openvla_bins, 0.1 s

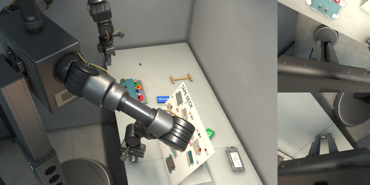R -26 329 1371, -1 70 72, -96 -22 20, 22. L -156 -158 1427, -1 70 72, 39 67 -64, 19. Base. Camera 1231, 1 -70 -72

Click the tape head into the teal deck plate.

128 128 128 128 128 128 0 128 128 128 128 128 128 43 128 128 128
